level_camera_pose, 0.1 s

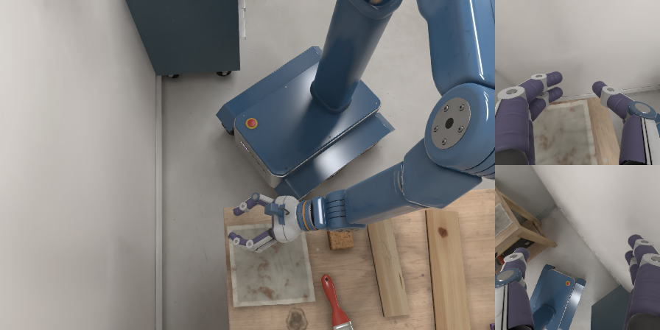R -317 598 603, -19 81 -55, -86 14 50, 126, tips 0 -75 146, 12 74 147, -12 74 147. L -18 840 153, -86 52 -1, 6 11 99, 39, tips 0 29 145, 12 -28 146, -12 -28 146. Camera 1721, 0 95 32, 100 0 0
R421649401481581445414514550126t500500500i500500500m500500500 L495710288414552499506511599039t500500500i500500500m500500500

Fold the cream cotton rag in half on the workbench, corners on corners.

L496718288418557494505517598040
